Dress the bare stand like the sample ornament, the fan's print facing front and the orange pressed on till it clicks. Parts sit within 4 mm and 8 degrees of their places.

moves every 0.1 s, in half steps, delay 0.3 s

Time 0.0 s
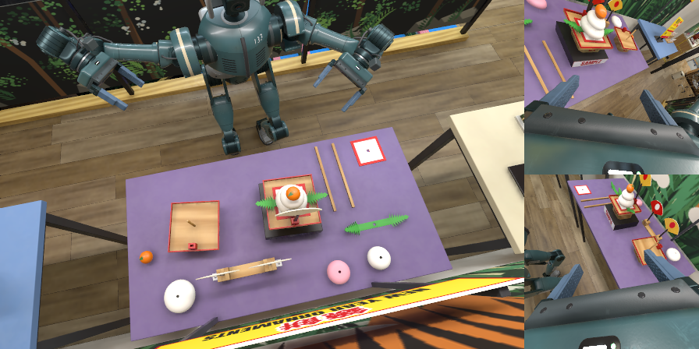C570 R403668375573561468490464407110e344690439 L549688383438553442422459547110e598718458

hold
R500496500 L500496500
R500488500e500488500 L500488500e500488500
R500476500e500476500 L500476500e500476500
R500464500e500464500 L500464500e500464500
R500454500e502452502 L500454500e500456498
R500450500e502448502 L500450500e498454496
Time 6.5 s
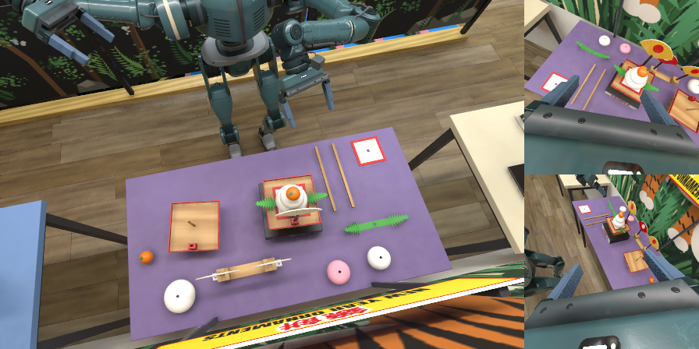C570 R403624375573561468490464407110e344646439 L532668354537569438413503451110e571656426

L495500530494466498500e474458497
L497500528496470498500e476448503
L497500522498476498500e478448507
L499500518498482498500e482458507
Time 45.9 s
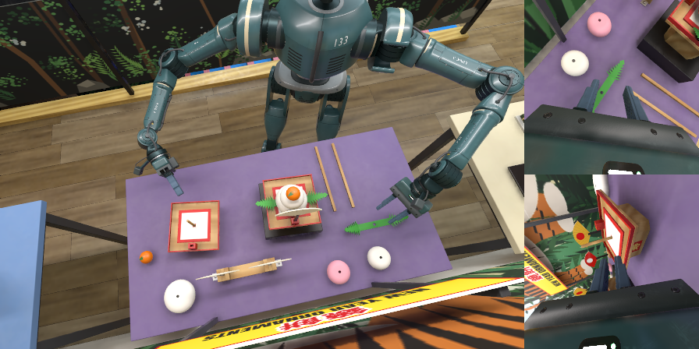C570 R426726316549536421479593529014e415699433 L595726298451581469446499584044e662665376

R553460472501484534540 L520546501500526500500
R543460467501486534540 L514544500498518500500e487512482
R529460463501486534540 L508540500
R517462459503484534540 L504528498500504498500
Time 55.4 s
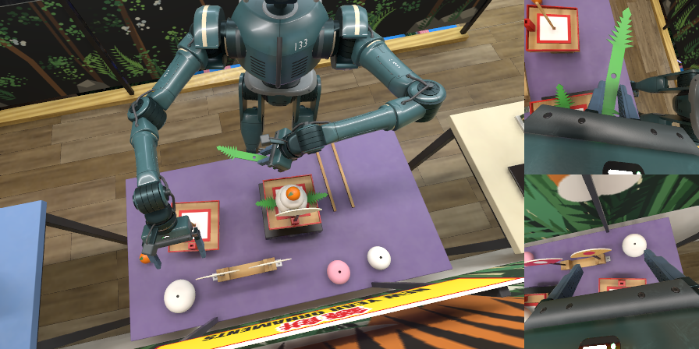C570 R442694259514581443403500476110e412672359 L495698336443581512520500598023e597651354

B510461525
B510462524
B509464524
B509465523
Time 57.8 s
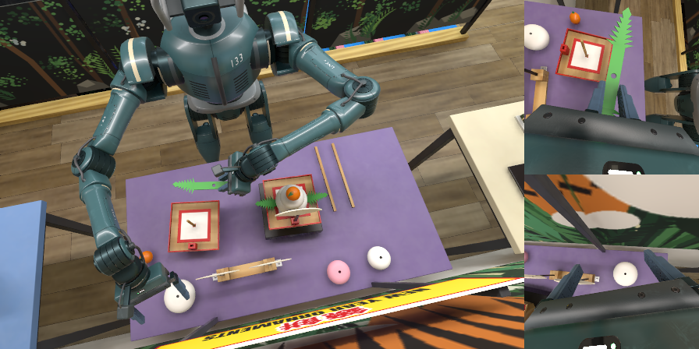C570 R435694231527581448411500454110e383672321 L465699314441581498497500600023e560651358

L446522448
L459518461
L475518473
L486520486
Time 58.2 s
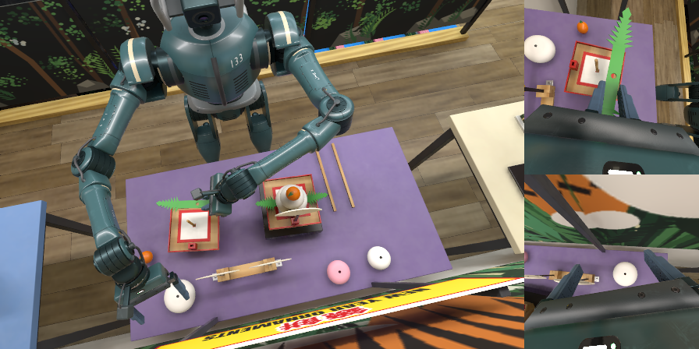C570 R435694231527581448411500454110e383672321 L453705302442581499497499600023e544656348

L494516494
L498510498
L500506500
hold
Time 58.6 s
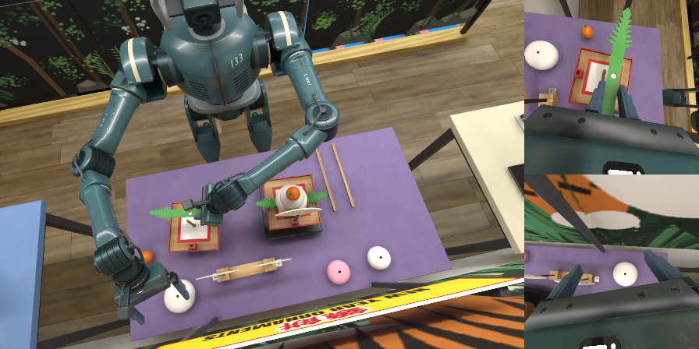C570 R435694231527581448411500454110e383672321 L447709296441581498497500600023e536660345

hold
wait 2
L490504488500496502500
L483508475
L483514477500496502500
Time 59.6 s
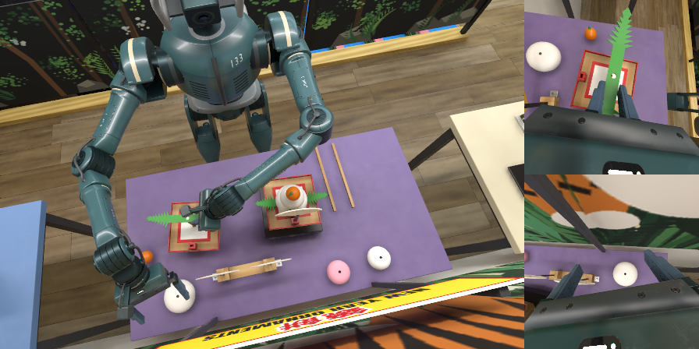C570 R435694231527581448411500454110e383672321 L444712292441580497495500600023e532662344

L500514500
L500510500
hold
L500500500
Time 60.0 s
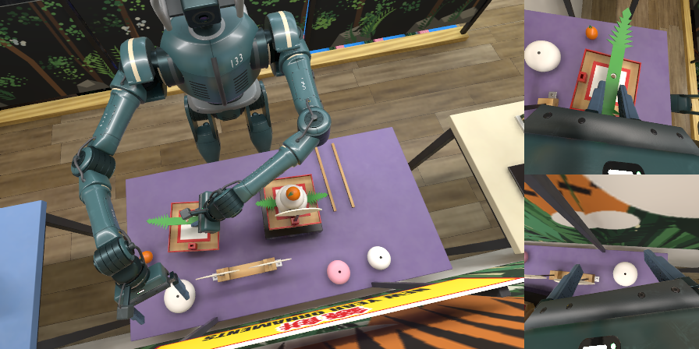C570 R435694231527581448411500454110e383672321 L443715292440580496494500600023e531664344

hold
L500502500
L500514500
L500530500
L500542500
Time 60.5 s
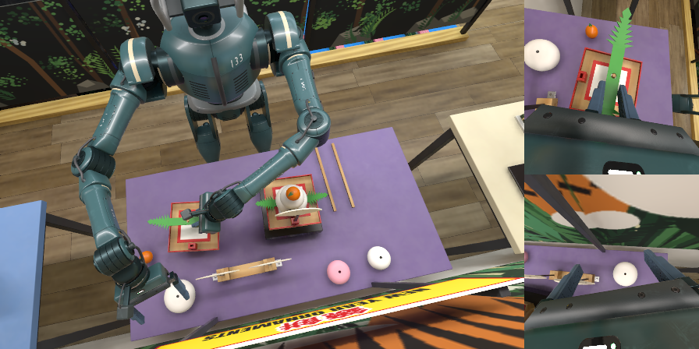C570 R435694231527581448411500454110e383672321 L444717292440580496494500600023e531665344

L500548500
L500552500
L500550500
L500544500e490518498
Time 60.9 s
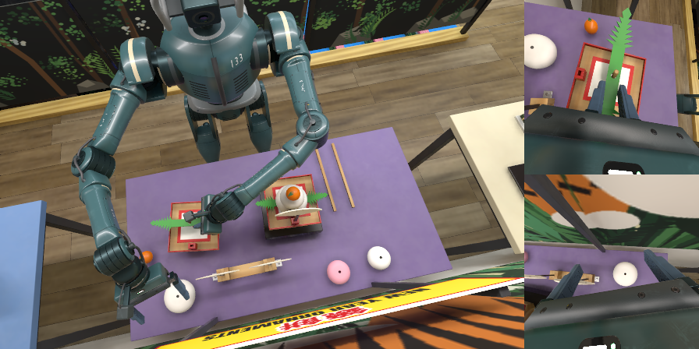C570 R435694231527581448411500454110e383672321 L444723292440580497494500600023e531668344

L500536500
L500524500
L500518500500500500515
L500510498
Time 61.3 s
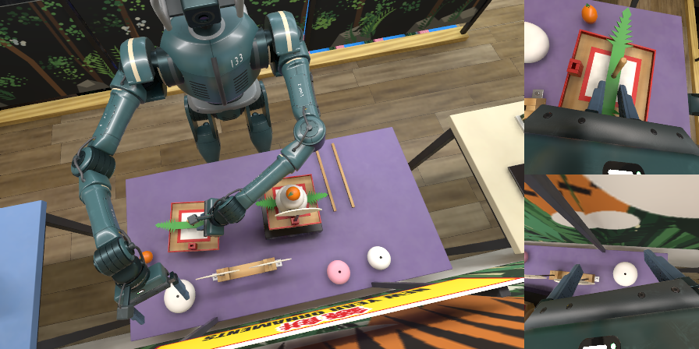C570 R435694231527581448411500454110e383672321 L444732292440580497494500600023e530674344

hold
hold
hold
hold
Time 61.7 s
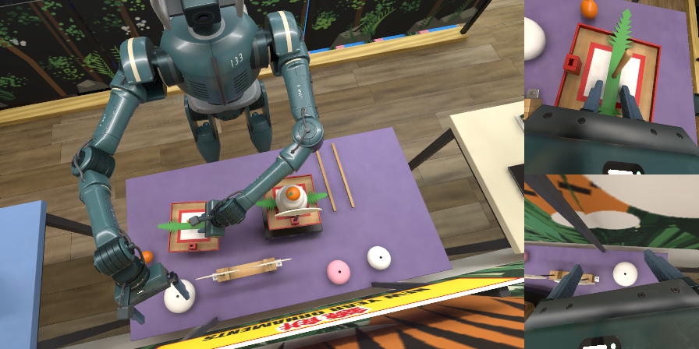C570 R435694231527581448411500454110e382672321 L444737292440580497494500600036e529676344

R498518502 L504482500
R494542504500498500500 L510464498500498500540
R490572506500496500500 L520450491500494500540
R486592508500496500500 L529446481500488498540
R484604509 L543436467500478498540
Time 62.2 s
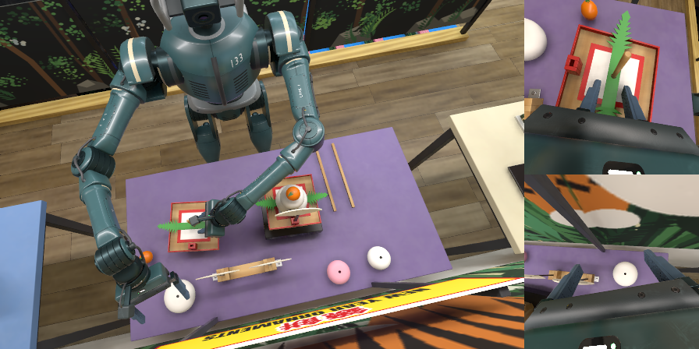C570 R434696231527581448411500454110e382672321 L444734292440580496494500600038e529675344

R484606509 L554428456500472498540
R488604514 L562424448500468498500
R493596516500502500500 L564424446500466498500
R498578514 L570430448500464498500
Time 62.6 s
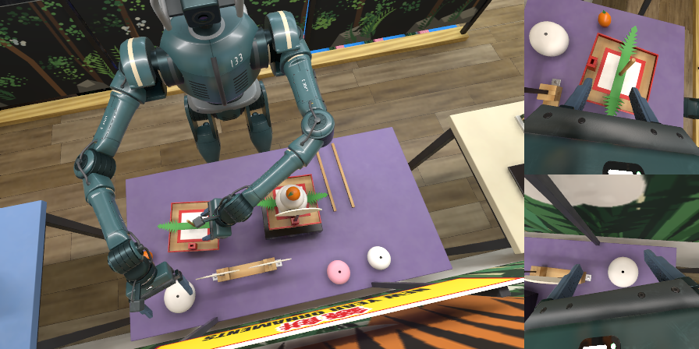C570 R431715233528581449412500452110e377681324 L451722287442581489482500598071e535667345

R502560510 L574436451500464498500
R502544506 L580442451500464498500
R502532502 L586448451498464500500
R500520500 L590458453498464500500
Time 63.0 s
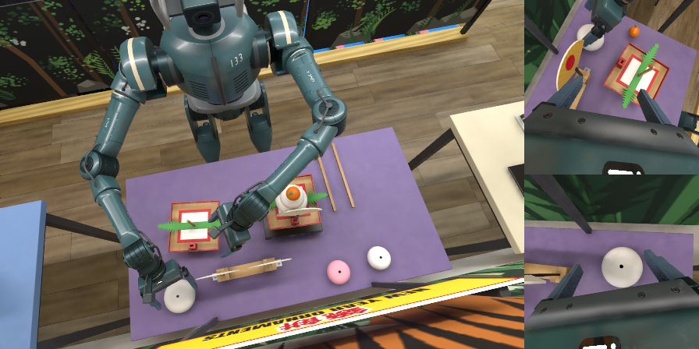C570 R430734235527581448412500453110e375690327 L465706276448582475458501591098e541657347

R500510500 L594466455498464500500e525470521
R500504500 L597474459496464500500e525472519
L599480461496462500500e527482519
L603492466496462500500
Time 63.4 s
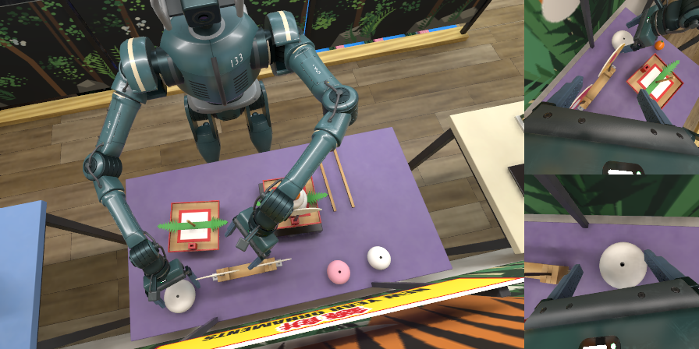C570 R430740236527581448412500453110e375693328 L484696266456581462436501577098e546650350

L607500470496462500500
L609508474496464502500
L609514478494464502500
L611524482494464500500
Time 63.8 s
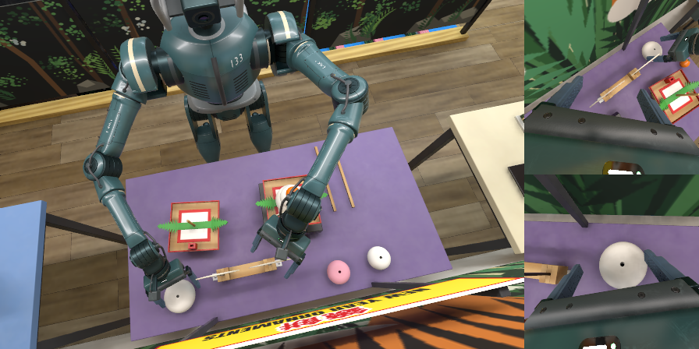C570 R430741236527581448412500453110e375693328 L505693258468580449417503556098e552646354

L609528486494466500500
L606536490494466502500
L606542494492466502500
L602546498492468502500e523508517
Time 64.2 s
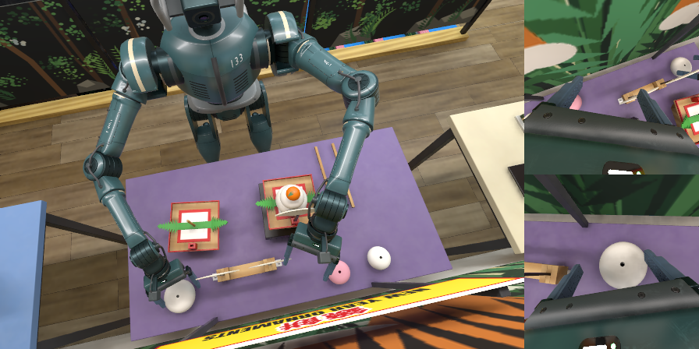C570 R430741236527581448412500453110e375693328 L526696254481578440407504536098e559647358

L600548501492470500500
L598552503492470500500
L598556505492470502500e524532513
L592558509492472502500e526542513
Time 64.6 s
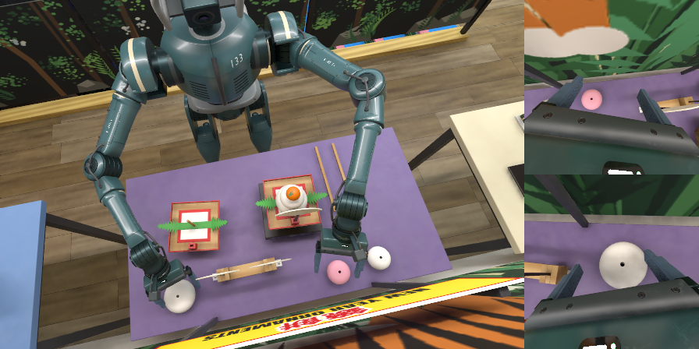C570 R430741236527581448412500453110e375693328 L550705253496574433401504509098e565649362

L588558511492472500500e524546513
L584560513492472500500
L582560515492474500500
L577562517492474500500e512546506
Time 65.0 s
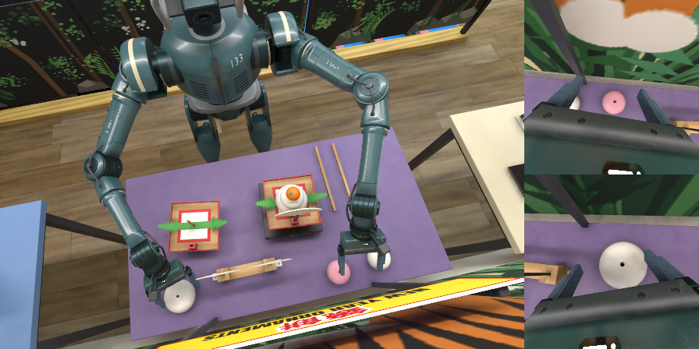C570 R430741236527581448412500453110e375693328 L570717255511570429401503488098e569655365

L577564519492474500500
L575564519492474500500
L569556516492478500500
L554544512494482500500
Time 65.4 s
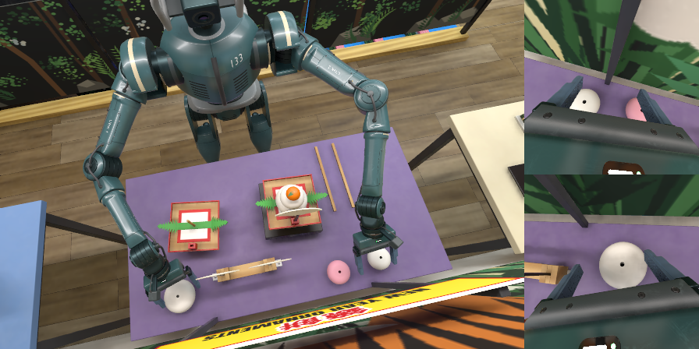C570 R430741236527581448412500453110e375693328 L585728258523566429404502471098e572664367

L536530509496488500500
L516516505498494500500
hold
L502500500
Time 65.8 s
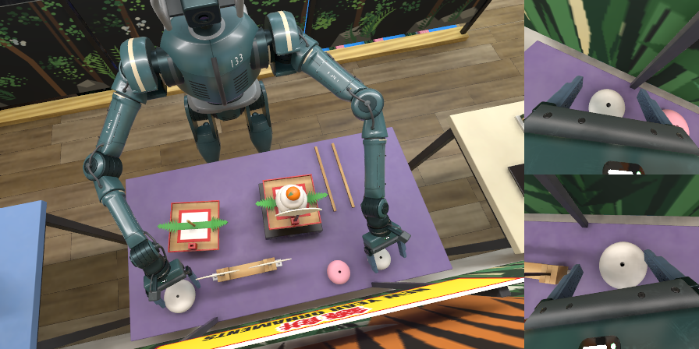C570 R430741236527581448412500453110e375693328 L600741262535562430411500455098e573673367

hold
hold
R488512492
R478524485
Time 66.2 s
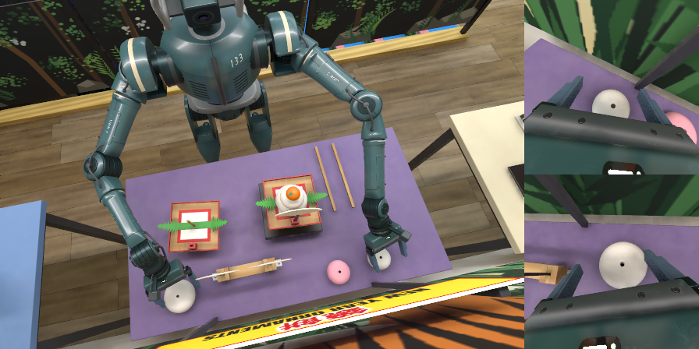C570 R430741236527581448412500453110e375693328 L602742262536562430411500454098e572675367

R480534487500502498500
R490538494
R496540498500500500500
R498534498
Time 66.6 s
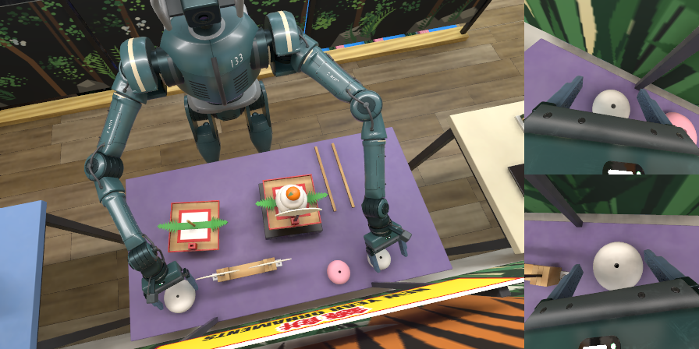C570 R427744234527581448412500453110e376694328 L602742262536562430411500454098e572675367

R500520500
hold
R500500500
R498500500500500500497
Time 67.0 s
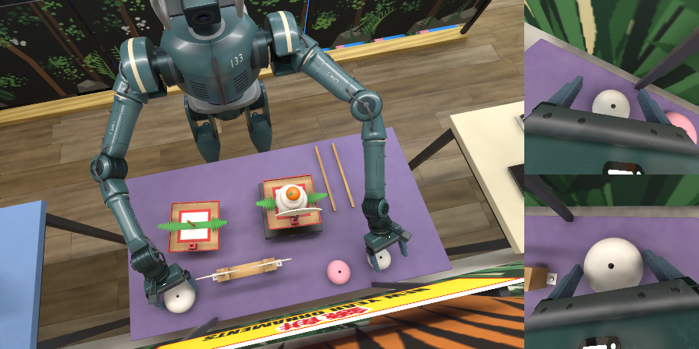C570 R427751233528581448412500453110e378697329 L602742262536562430411500454098e572675367

hold
R500500500500500500497
hold
R500500500500500500497
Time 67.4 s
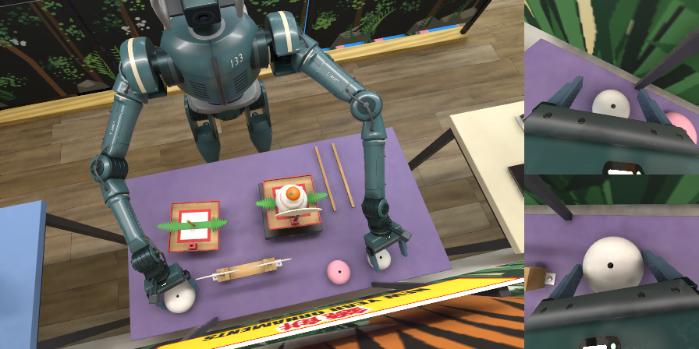C570 R427752234528581448412500453107e378697329 L602742262536562430411500454098e572675367

hold
R500500500500500500497
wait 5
R500484500
R500466504
R497450516
R493444532500498500500
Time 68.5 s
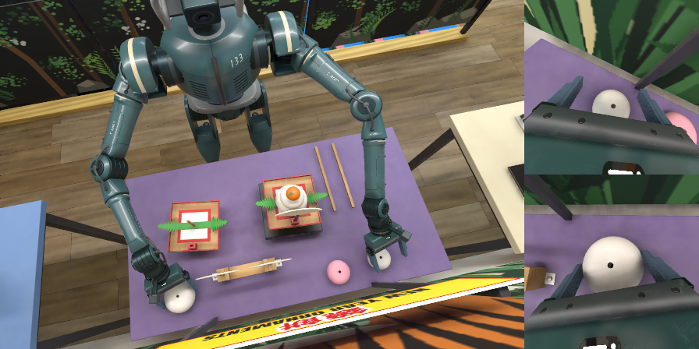C570 R427752234528581448412500453103e378697329 L602742262536562430411500454098e572675367

R490436550500494500500
R488430566500494500500
R485428576500494500500
R485428578500492500500
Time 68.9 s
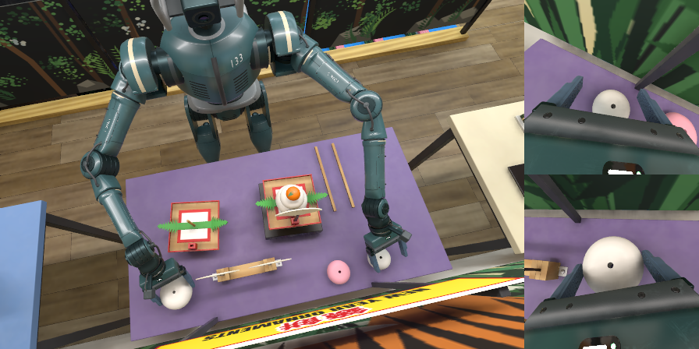C570 R426741238528581448412500452103e372694330 L602742262536562430411500454098e572675367

R485428578502492500500
R487426578502492498500
R487426578500492498500
R485428576500492500500
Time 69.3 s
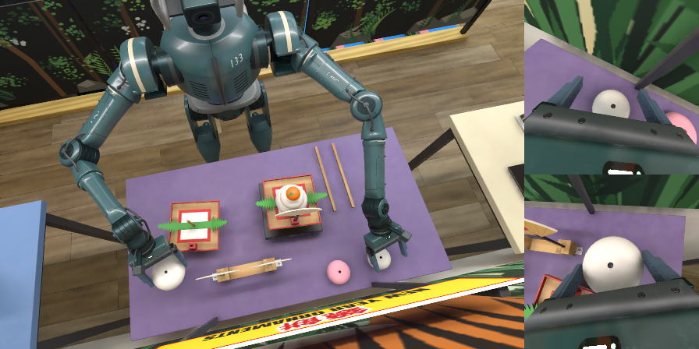C570 R423726254530581449415499448103e358689337 L602742262536562430411500454098e572675367

R483428575502492500500
R483426575502490500500
R483426575500486500500
R483430577500482500500
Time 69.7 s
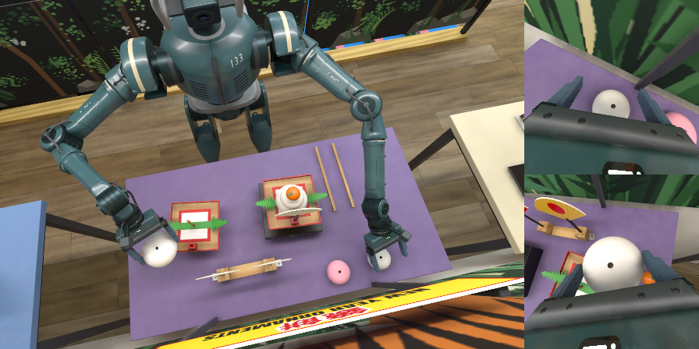C570 R420711270533581451417500444103e347682345 L602742262536562430411500454098e572675367

R491448582502478500500
R501476586502478500500
R515516573502482498500
R524548553500488498500
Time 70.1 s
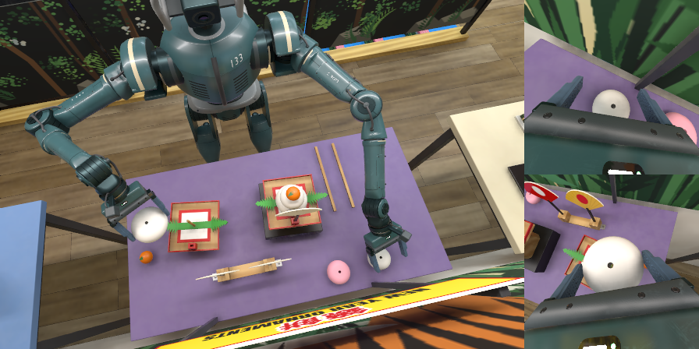C570 R416696286538581455424500435103e339675353 L602742262536562430411500454098e572675367

R525556535500492500500
R519546525500494500500
R512532514
R506526508
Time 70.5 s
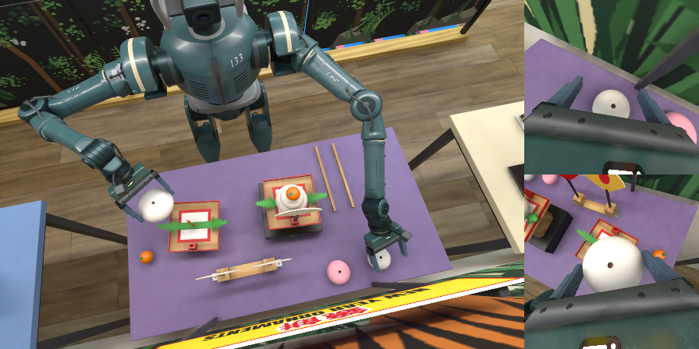C570 R419701300543581459431500427103e334672362 L602742262536562430411500454098e572675367

R502516502
R500510500
hold
hold
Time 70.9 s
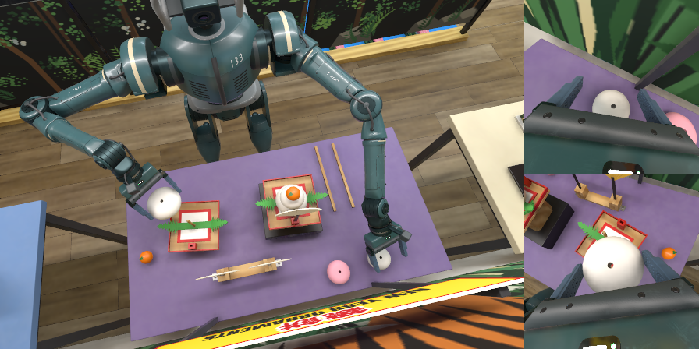C570 R422708302544581460433500426103e334673363 L602742262536562430411500454098e572675367

R500500500
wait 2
R514500490
R531500477
R547502466e538528439
R553502460e546526434
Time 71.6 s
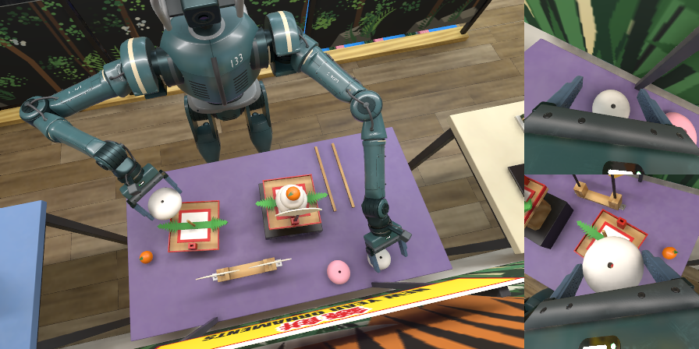C570 R421709302544581460433500426103e334673363 L602742262536562430411500454098e572675367

R555502460500498500500e546524438
R551504464
R535508475500500500500
R520510487
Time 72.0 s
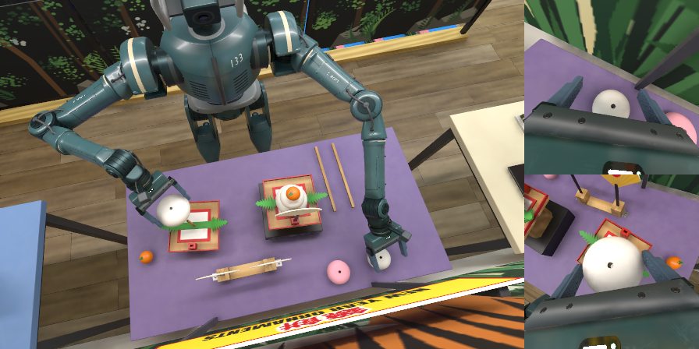C570 R430709296544581461433500426103e341679352 L602742262536562431411500454098e572675367

R506514494
R502516498
R500516500
R500512502
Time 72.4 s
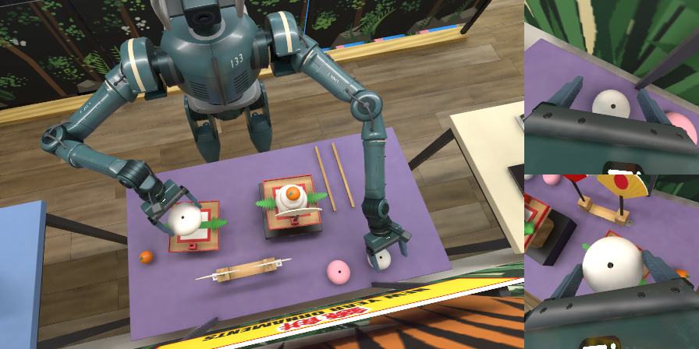C570 R438711290544581461433500426103e348682344 L602742262536562431411500454098e572675367

R500508502
hold
hold
hold
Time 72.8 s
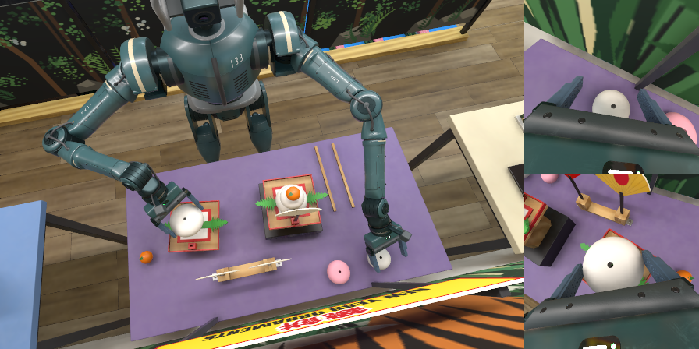C570 R438714290544581461433500426103e348684344 L602742262536562430411500454098e572675367

R500512500
R500526500
R500540500
R500546500
R500550500
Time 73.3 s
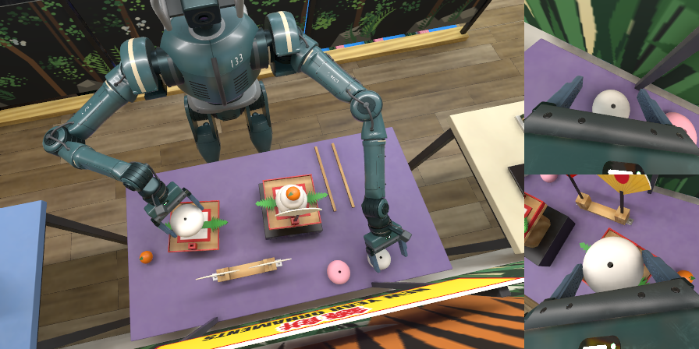C570 R438715290544581461433500426103e348684344 L602742262536562430411500454098e572675367

R502550500
R502542502
R500532502
R500522500
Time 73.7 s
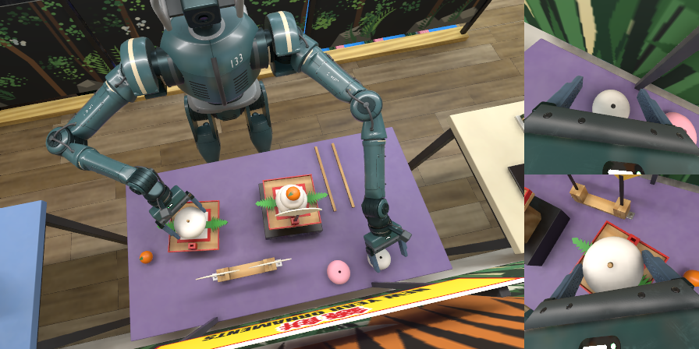C570 R438725290544581461433500426103e348687346 L602742262536562430411500454098e572675367

R502516500500500500507
hold
hold
R498500500
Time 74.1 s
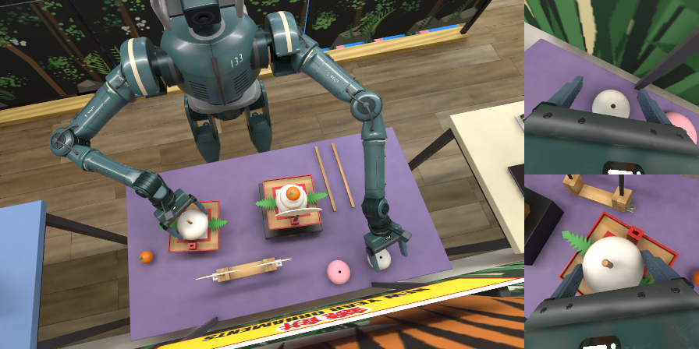C570 R438732290544581461433500426103e348690347 L602742262536562430411500454098e572675367

hold
hold
hold
R496484504 L490500508
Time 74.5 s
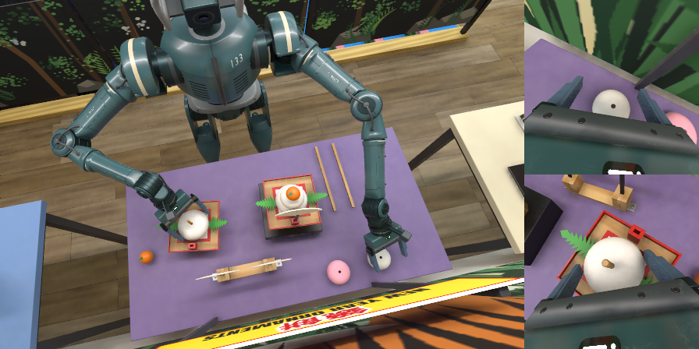C570 R439733290544581461433500426110e348690347 L602742262536562430411500454098e572675367

R490466506500502500497 L481500515
R488450498500506500500 L481500517498498500500
R489442484502512500500 L485500516
R491430460500522500497 L488502510
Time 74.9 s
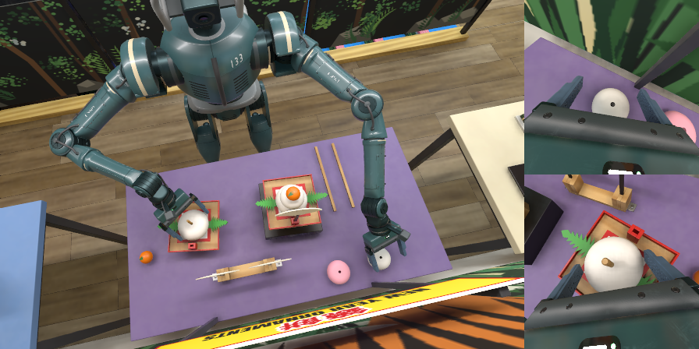C570 R438732290544581461433500426110e348690347 L601742263536562431411500454098e573675368

R490422440500530502500 L494500506
R485420427500532502497e531474459
R475424423502532500500
R465428423500530500497
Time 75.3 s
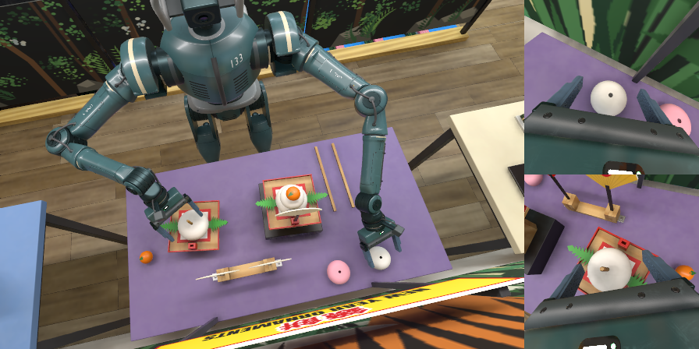C570 R436718285539581456425500434104e348686345 L597742266537561430412500453098e576675371

R461434423500528502500
R459436419500528502497
R459440417500528500500
R461448419500526500497
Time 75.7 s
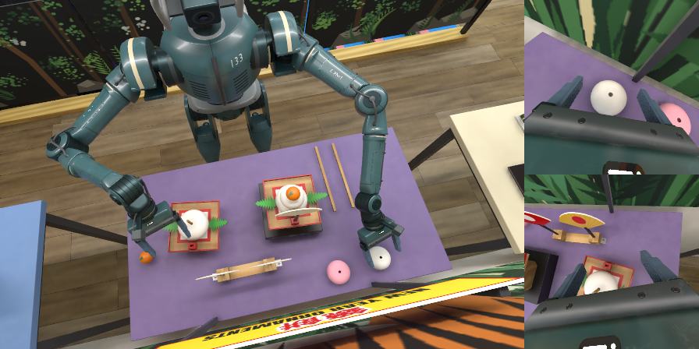C570 R430702269528582449412501453098e354681337 L597742266537561430412500453098e576674371

R465458425500524502500
R474472439500518502497
R483482457498512502500
R493492480498506500497
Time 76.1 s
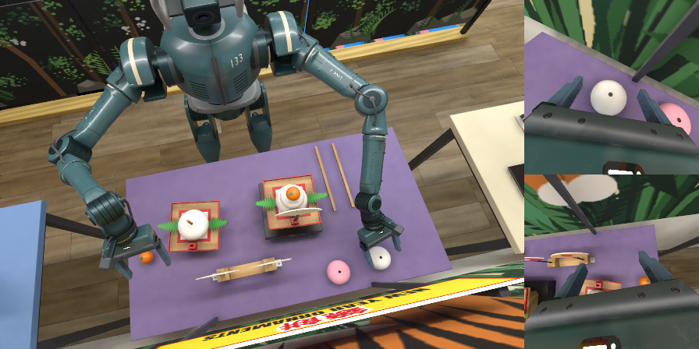C570 R421690252517582446404501470092e361676331 L597742266537561430412500453098e576674371

hold
R500500498500500500497
hold
R500500500500500500497
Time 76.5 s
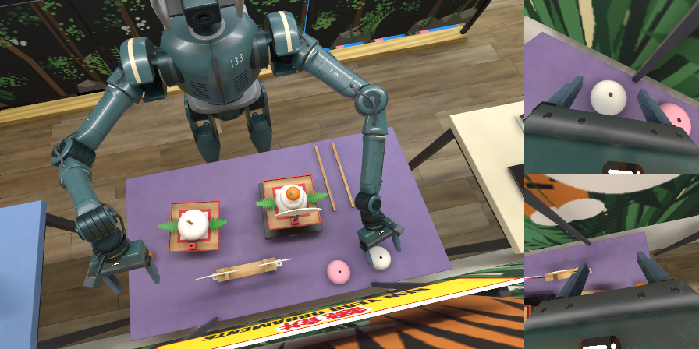C570 R418687245513582445402500478086e367672327 L597742266537561430412500453098e576674371

hold
R500500500500500500497
R500500500
R500500500500500500497
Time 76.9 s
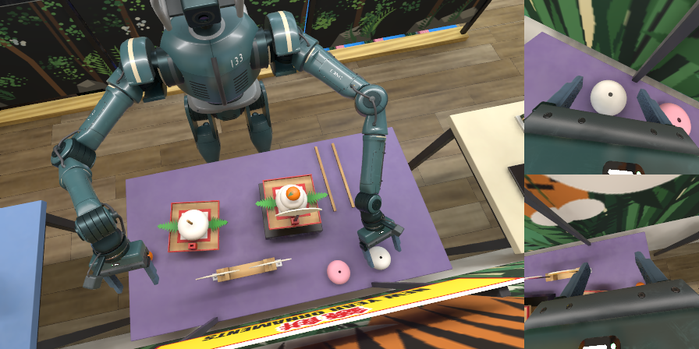C570 R418687245513582445402500478080e367672327 L597742266537561430412500453098e576674371

hold
R500500500500500500497
hold
R500500500500500500497
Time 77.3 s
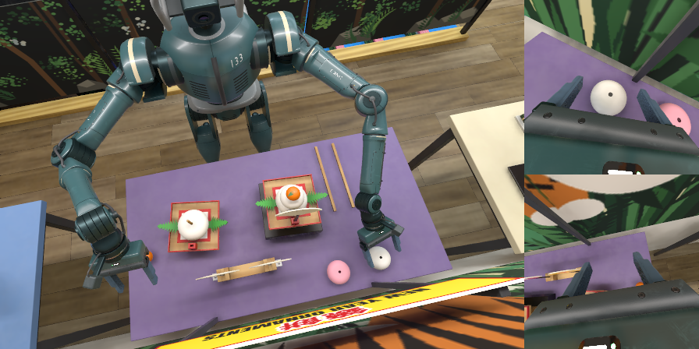C570 R418687245513582445402500478074e367672327 L597742266537561430412500453098e576674371

L500504500
R500500500500500500497 L498516498
L498528494500500500497
R500500500500500500497 L498534496
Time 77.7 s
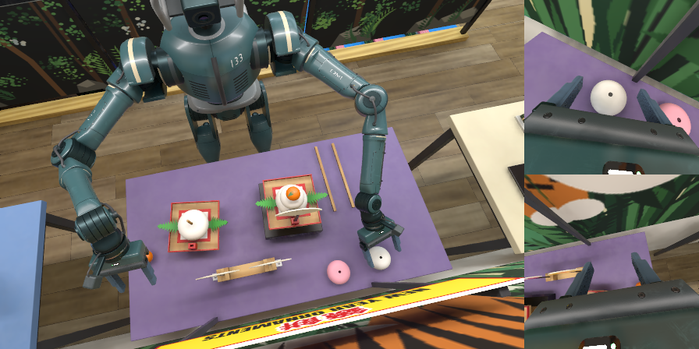C570 R418687245513582445402500478068e367672327 L597742266537561430412500453098e576674371

L500534498
R500500500500500500497 L500532500500500500497
L500526500
R500500500500500500497 L500514500500500500497
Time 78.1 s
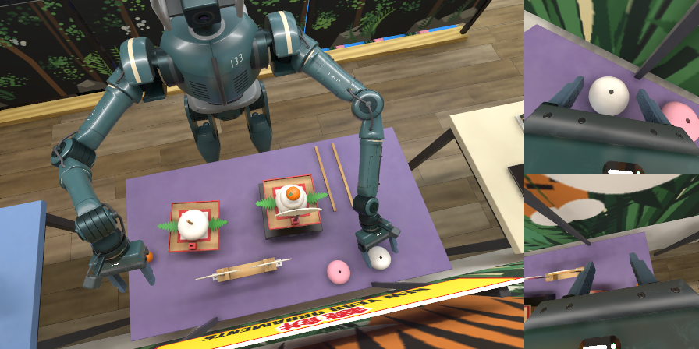C570 R418687245513582445402500478062e367672327 L597748265537562430412500453095e574678370

hold
R500500500500500500497 L500498500500500500497
Le498492494
R500500500500500500497 L500500500500500500497
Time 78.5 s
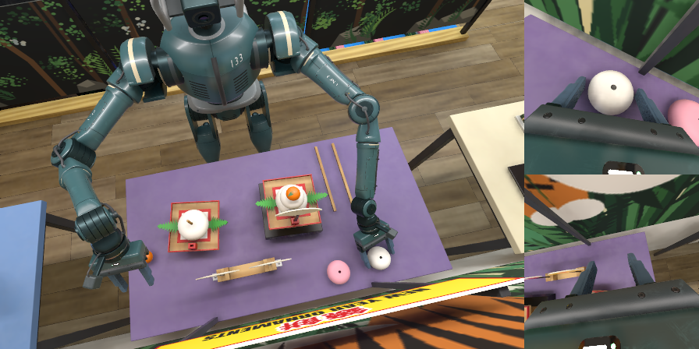C570 R418687245513582445402500478056e367672327 L597752265537562430412500453089e572681369

hold
R500500500500500500497 L500502502500500500497
hold
R500500500500500500497 L500500500500500500497
